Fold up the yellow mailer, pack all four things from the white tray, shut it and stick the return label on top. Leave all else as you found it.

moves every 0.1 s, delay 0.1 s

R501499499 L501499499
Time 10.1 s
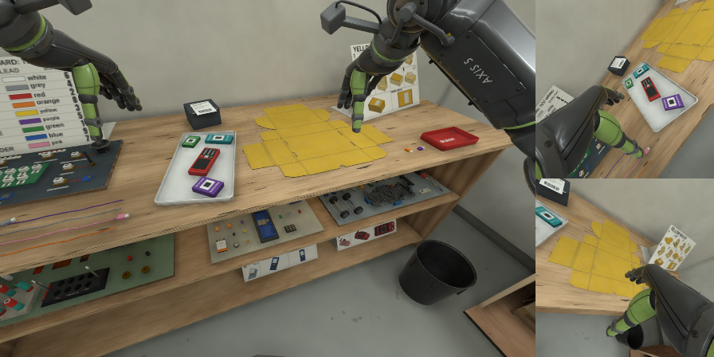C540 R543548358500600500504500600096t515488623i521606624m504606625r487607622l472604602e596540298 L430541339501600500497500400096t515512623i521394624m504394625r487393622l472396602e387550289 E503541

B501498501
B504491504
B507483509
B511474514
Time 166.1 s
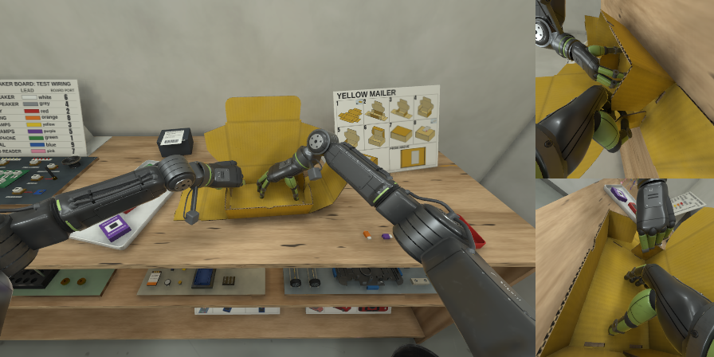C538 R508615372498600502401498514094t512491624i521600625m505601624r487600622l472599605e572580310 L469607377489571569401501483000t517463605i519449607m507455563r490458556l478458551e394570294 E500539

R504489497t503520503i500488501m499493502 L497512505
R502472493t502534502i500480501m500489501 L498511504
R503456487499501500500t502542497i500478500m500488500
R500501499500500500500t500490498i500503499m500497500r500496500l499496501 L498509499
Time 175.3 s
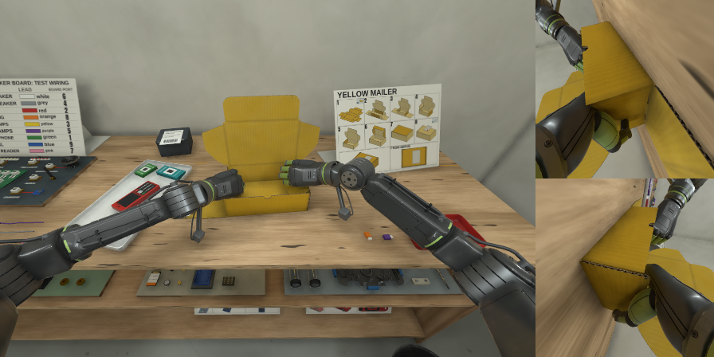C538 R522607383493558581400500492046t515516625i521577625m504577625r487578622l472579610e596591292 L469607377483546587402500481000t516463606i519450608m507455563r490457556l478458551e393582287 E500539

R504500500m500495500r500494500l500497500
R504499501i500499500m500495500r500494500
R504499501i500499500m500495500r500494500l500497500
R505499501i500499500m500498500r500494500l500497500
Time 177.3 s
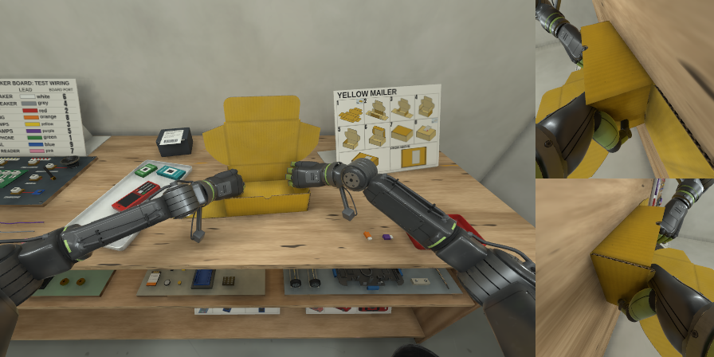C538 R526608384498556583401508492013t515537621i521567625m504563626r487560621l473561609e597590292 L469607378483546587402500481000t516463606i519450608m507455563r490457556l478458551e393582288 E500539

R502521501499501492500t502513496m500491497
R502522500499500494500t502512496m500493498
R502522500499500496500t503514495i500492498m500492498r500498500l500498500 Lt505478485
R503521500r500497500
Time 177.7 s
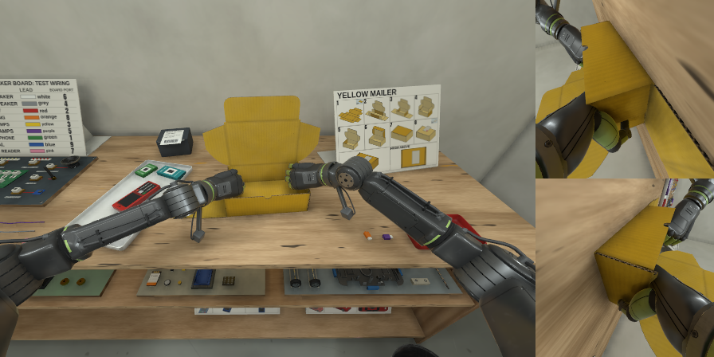C538 R526609384503557582402516492009t513537622i521562624m504559625r487559621l473561609e596589294 L469607378483546587402500481000t516463606i519450608m507455563r490457556l478458551e393582288 E500539

hold
Ri500494498r500498500l500499500
Rt504515495m501494498
hold
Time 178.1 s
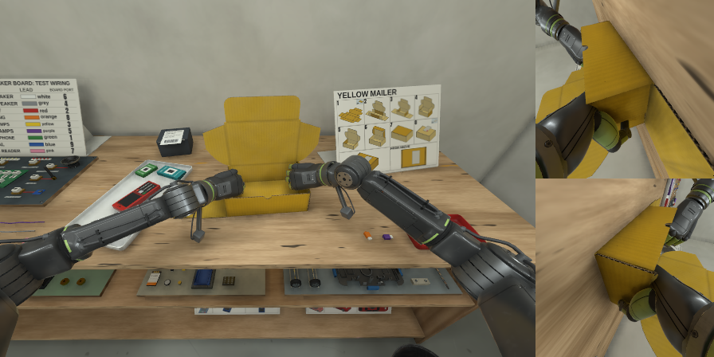C538 R526610384504558582402516493007t513537622i521560623m503557625r487557621l473559609e596589294 L469607378483546587402500481000t516463606i519449608m507455563r490457556l478458551e393582288 E500539

Rt504520492i500491497m501492497l499499500
R503515501501499500500t506530485i499486495m501489495
R503511501501499501500t506531484i499485494
R503507500502499502500t507532484i499485494m501488495r500499500l500499500
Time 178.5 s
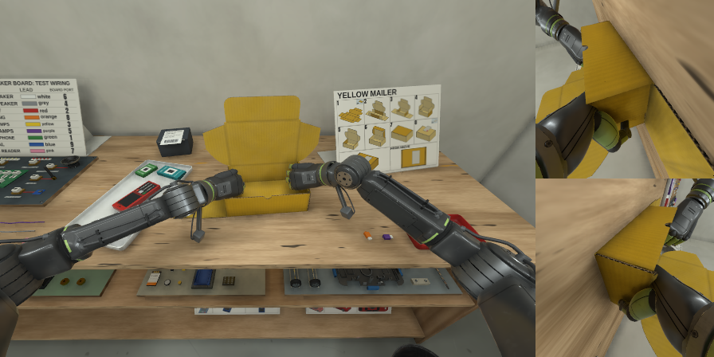C538 R526610384504559581402516493005t513538622i520559623m504557625r487556621l472558609e596588294 L469607378483546587402500481000t516463606i519449608m507455563r490457556l478458551e393582288 E500539

R503505500502499502500i500485494r500498500
R502505501
R502505500i500484494m500487494r501495498
R502505500502498501500
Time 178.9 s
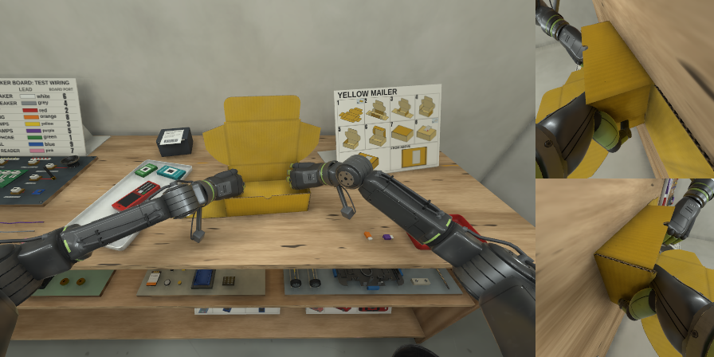C538 R526609383503558581401515493005t514539622i521559623m505557625r487556622l472557609e596589293 L469607378483546587402500481000t516463606i519449608m507455563r490457556l478458551e393582288 E500539

hold
hold
R502509500502499500500t505529485i500486494
R502512500502499499500t504524489i500489496m501490496r500497499
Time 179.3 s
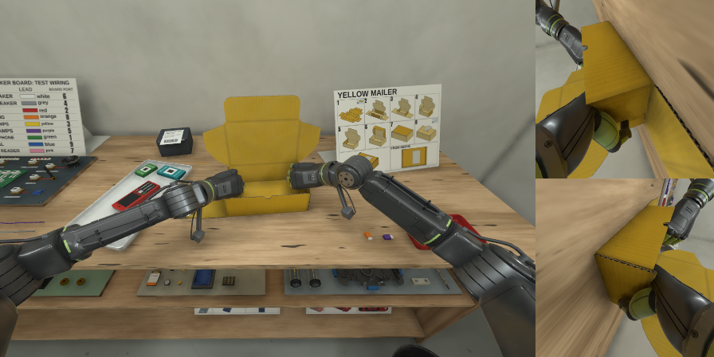C538 R526609383503558581401514493004t514538622i521558624m504557625r488555621l472557609e597589293 L469607378483546587402500481000t516463606i519449608m507455563r490457556l478458551e393582287 E500539

R502516500501498498500t504520491i500491496m501491496r500498499
R502519501501498498500t504518493i499493498m500492497
R502521501501498498500t504516494i499494498m500493497
R503522501501498497500t504515495
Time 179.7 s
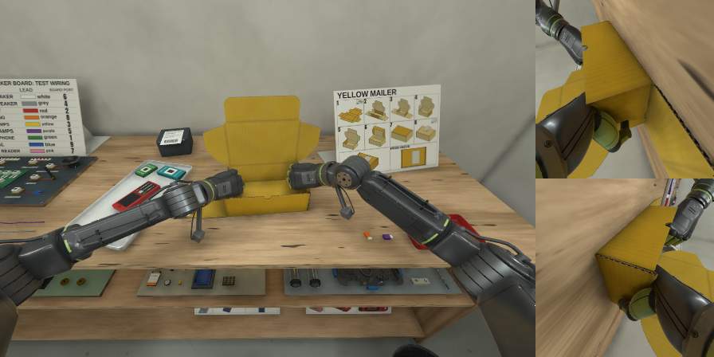C538 R526610384504558581402517493005t513537622i521558624m504556625r488554621l472557609e596589295 L468607378483546587402500481000t516463606i519449608m507455563r490457556l478458551e393583288 E500539

R503523501t504514495i500496499
R503523501502499499500
R503523501t504514495m500495498 L500509500
Rt503513496i500497499
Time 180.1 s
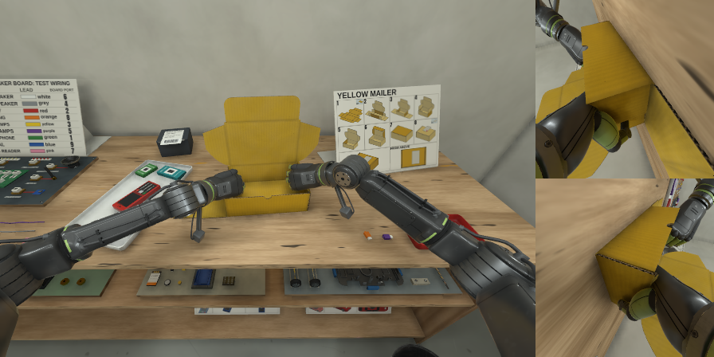C538 R526610384505558581402518493005t513537623i521558624m504555625r488554621l472557609e596588295 L469607378483546587402500481000t516463606i519449608m507455563r490457556l478458551e393583288 E500539

hold
hold
hold
R503516502503499502500t505523491i500492497m501493497r500499500
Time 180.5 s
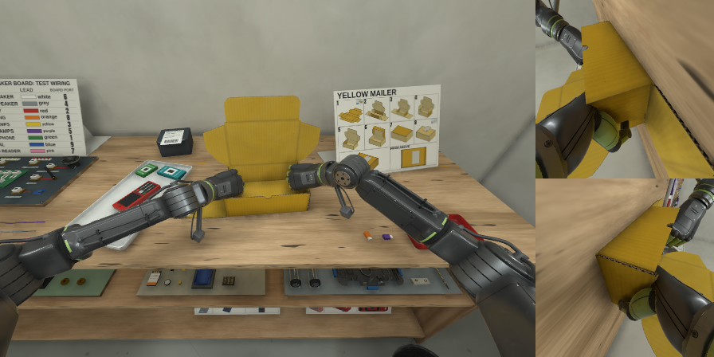C538 R526610384505559581402519493005t513536623i521558624m503555625r488554621l472557609e595588295 L469607378483546587402500481000t516463606i519449608m507455563r490457556l478458551e393583288 E500539

R504509502503499503500t507533483i499486494m501490495r500497499
R504506502503499503500m501489495
R503503501503499503500t506534482i499484493m501487495l500498500
hold
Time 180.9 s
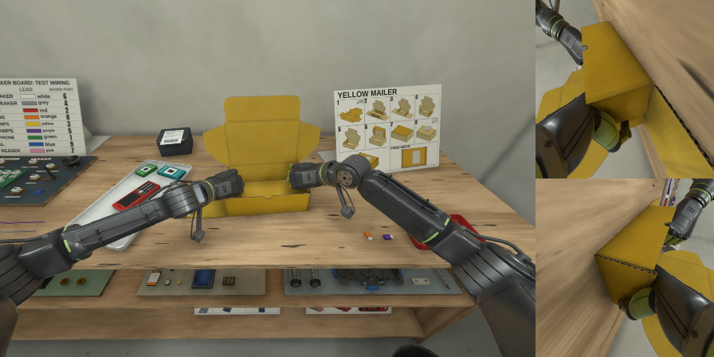C538 R526610383504560580401515493004t514538623i520557624m503555625r487554621l472557609e596588294 L469607378483546587402500481000t516463606i519449608m507455563r490457556l478458551e393582288 E500539

Rm502487494r501496499 L499508499
R503503502
hold
R503504501t505532484i501487495
R503507501t504527488i501490496m500489495
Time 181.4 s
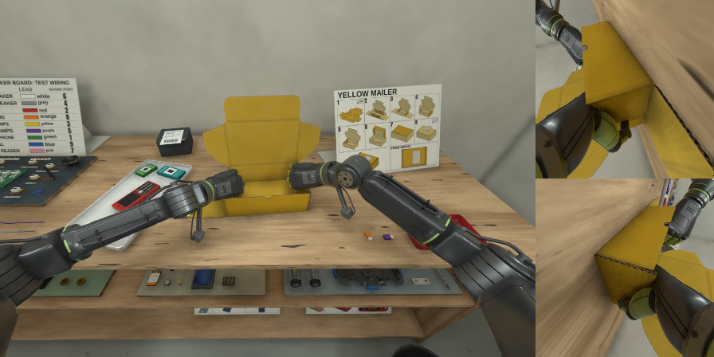C538 R526610383503559581401515493003t514538623i519556623m505555626r488554621l472555609e596589294 L469607377483546587402500481000t516463606i519449608m507455563r490457556l478458551e393582287 E500539

R503511501502498499500t503523490i501492497m500490495r500497499
R503515501502498498500t502521492i499493498m500491496
R503518501502499498500t503519493i499494498m500492497r500498499
R503520501502499498500t503518493m500493497
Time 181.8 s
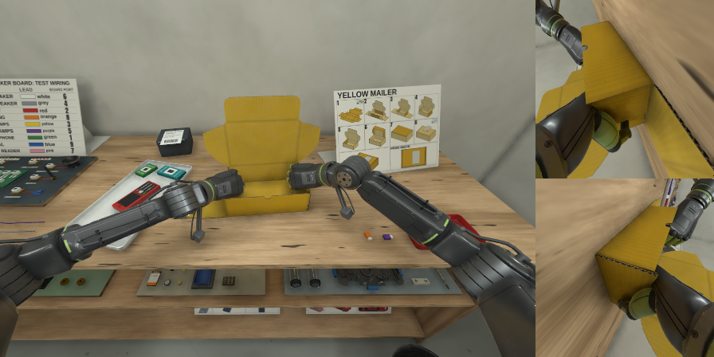C538 R526610384504558581402517493004t514537623i521557624m504555625r488553621l472555609e596589294 L469607378483546587402500481000t516463606i519449608m507455563r490457556l478458551e393582288 E500539

R503521501502498498500t503517494i500495498
Rt503516494
R504522501m501494497r500499500
Rt503516495i500496499 L500509500
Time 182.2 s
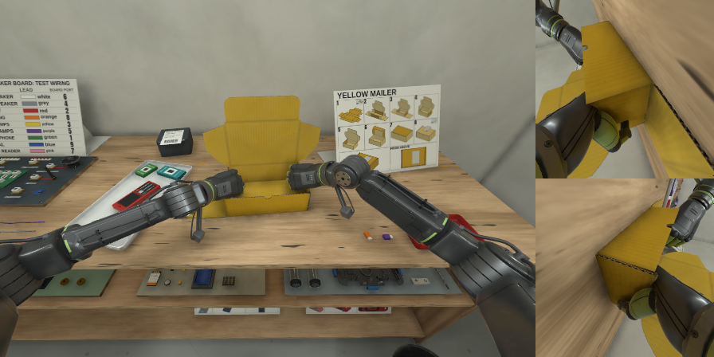C538 R526610384504558581402518492005t514536623i520557624m504555625r488553621l472555609e596588295 L469607378483546587402500481000t516463606i519449608m507455563r490457556l478458551e393582288 E500539

R504522501t503515495
hold
Rm500494498
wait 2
R504516501502500501500t504524489i500491496m501491496r501497499
R504510502502500503500t506535482i500485493m501488494r501496498
R504506502503499504500t507535481
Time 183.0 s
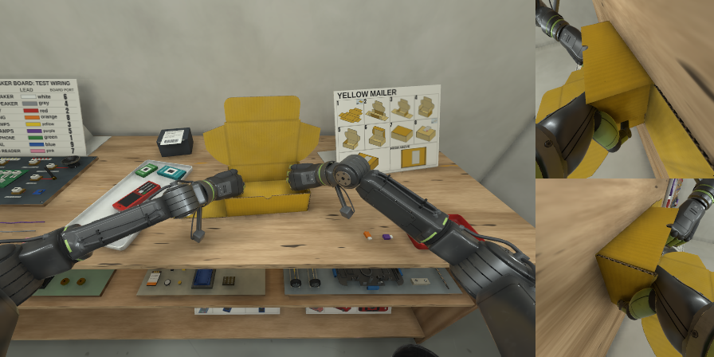C538 R526610384504559580402517493004t514537623i521557624m504555626r488553621l472555609e596589295 L469607378483546587402500481000t516463606i519449608m507455563r490457556l478458551e393582288 E500539

R504503501t506536481i499484493m501487494l500499500
L499508500
hold
hold
